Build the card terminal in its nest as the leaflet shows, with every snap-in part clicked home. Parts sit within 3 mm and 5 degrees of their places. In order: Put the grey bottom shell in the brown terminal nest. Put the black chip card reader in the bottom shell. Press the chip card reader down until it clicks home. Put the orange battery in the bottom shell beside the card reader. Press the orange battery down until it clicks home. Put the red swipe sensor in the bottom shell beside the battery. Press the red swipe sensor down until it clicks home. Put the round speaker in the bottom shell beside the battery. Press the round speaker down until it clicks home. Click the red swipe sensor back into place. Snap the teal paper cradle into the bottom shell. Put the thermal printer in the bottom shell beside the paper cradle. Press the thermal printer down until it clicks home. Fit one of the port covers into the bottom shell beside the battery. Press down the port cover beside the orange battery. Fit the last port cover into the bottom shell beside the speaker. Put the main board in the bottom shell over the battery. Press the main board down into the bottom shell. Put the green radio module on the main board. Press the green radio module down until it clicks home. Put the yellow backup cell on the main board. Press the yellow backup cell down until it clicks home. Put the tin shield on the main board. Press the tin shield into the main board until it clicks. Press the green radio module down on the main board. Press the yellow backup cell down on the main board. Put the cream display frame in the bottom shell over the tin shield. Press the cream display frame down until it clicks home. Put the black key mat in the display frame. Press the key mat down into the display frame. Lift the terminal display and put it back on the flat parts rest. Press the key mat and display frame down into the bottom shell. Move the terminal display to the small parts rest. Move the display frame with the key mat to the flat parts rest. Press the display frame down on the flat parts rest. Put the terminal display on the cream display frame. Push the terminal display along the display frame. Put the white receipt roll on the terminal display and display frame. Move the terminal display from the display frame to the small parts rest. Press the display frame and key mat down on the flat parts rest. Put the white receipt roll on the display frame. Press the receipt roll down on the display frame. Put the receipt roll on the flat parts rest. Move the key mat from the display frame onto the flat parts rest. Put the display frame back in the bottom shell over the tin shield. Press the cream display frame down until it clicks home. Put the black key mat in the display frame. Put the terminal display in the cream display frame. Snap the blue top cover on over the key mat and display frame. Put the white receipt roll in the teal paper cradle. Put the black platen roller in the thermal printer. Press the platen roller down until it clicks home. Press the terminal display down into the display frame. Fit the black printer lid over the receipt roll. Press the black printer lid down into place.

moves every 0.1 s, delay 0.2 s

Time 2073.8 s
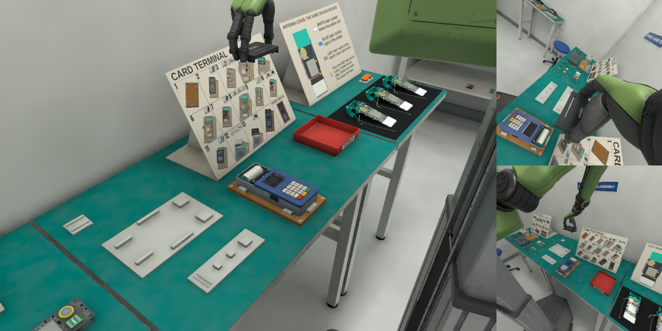C535 R506566452501600499439500421079t515500625i523595627m506594626r490543555e555459493

R499521500e500520501
R499525500e500525501
R499528500e500527502
R499527499e500526502
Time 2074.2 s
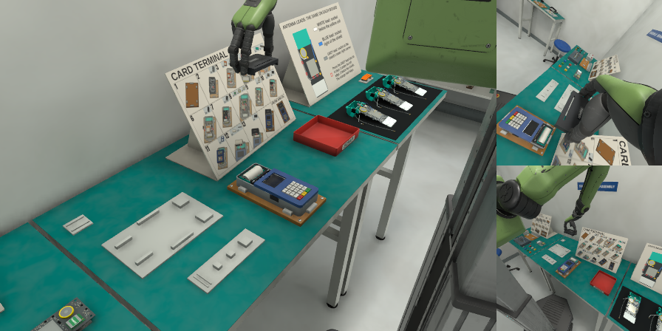C535 R506574453501600499439500421079t515500625i523595627m506594626r490543555e555466493

R499526499e500525501
R498524498e500523500
R498525499e500524501
R498524499e500524500
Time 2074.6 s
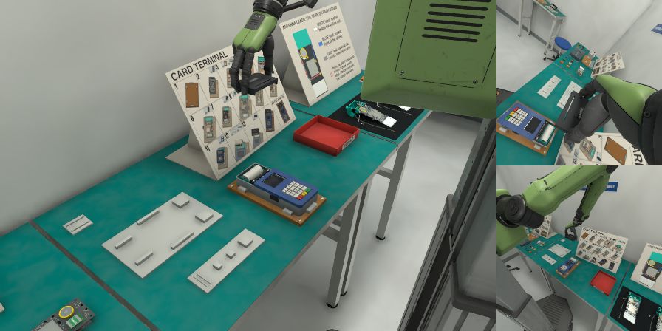C535 R507585453500600499439500421079t515500625i523595627m506594626r490543555e555477494

R498524499e500523500
R498523499e500523500
R498524498e500523500
R498524498e500523500
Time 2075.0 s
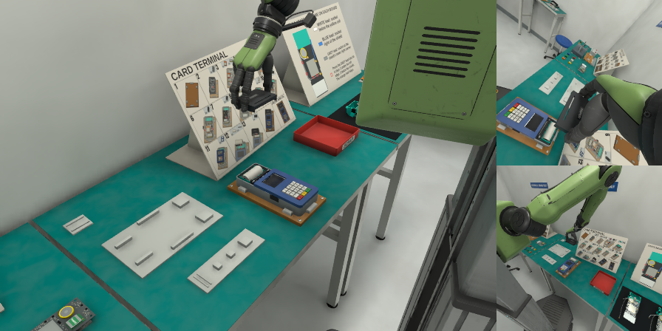C535 R507595453500600499439500421079t515500625i523595627m506594626r490543555e555487494

R499525499e500524501
R498525499e500524501
R498525499e500524501
R498523499e500523500
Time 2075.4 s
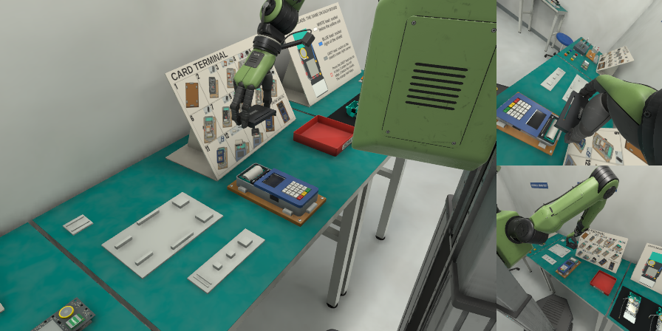C535 R507605453500600499439500421079t515500625i523595627m506594626r490543555e555497494

R498524499e500523500
R498525499e500524500
R499524499e500524500
R498523499e500523500
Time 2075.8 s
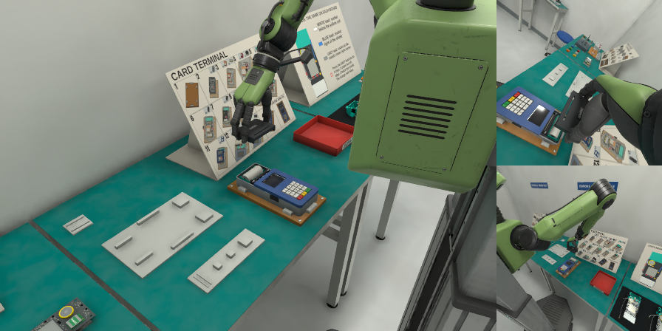C535 R507615453500600499439500421079t515500625i523595627m506594626r490543555e555506494

R498522499e500522499
R499519499e500520498
R499514499e500515498
R499508499
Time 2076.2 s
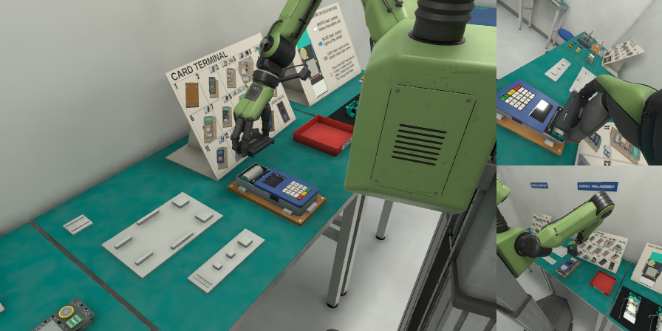C535 R506624453501600499439500421079t515500625i523595627m506594626r490543555e555516493

hold
hold
Rt500513501i499495501
hold
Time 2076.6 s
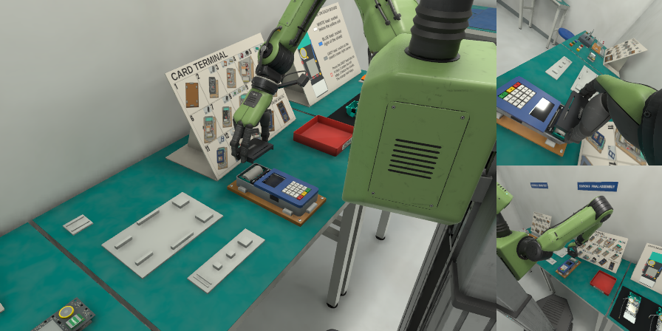C535 R506627453501600499439500421079t515500625i523595627m506594626r490543555e555520493

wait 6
R501501499501500500500
R501502499
R501502499502500500500
R501502500
